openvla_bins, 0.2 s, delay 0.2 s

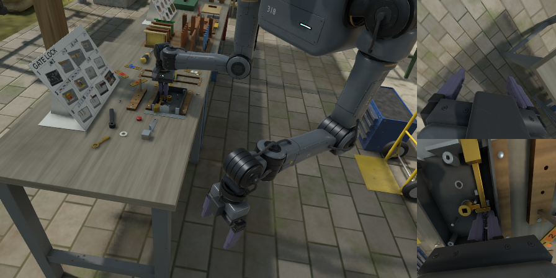R -213 -216 1374, -10 76 64, -99 -15 3, 12. L 25 229 751, -24 80 55, -54 -58 61, 94. Base. Camera 761, 10 -76 -64

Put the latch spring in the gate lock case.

128 128 128 128 128 128 72 128 128 128 128 128 128 255 128 128 128
